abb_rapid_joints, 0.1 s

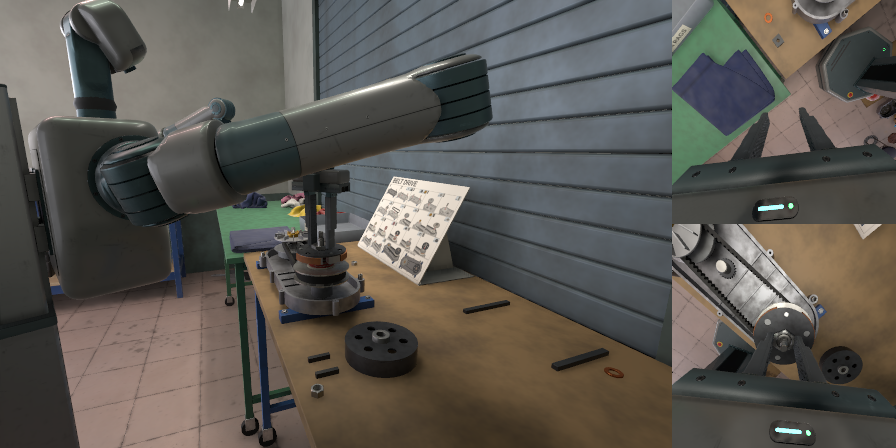R joints 111 47 -97 135 -74 86 -109, 431 -191 979, 0 0 -100, 25 -97 0, 38. L joints 98 64 -68 116 106 -114 3, 486 380 1065, 0 0 -100, -80 -60 0, 56. Torso joints 627. Base. Camera -73 -775 1188, 67 71 -21, 73 -69 -1
T_ROB_R: MoveAbsJ [111.3,47.2,-97.1,134.5,-74.2,85.7,-108.6], vmax, fine, tool0;
T_ROB_R: g_MoveTo 38.0;
T_ROB_L: MoveAbsJ [98.1,63.7,-68.5,116.5,106.4,-113.8,3.5], vmax, fine, tool0;
T_ROB_L: g_MoveTo 55.8;
Set_torso [627.2];
Set_base [0.0,0.0,0.0];

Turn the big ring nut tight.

T_ROB_R: MoveAbsJ [113.2,46.8,-99.7,134.7,-74.0,84.0,-74.7], vmax, fine, tool0;
T_ROB_R: g_MoveTo 28.1;
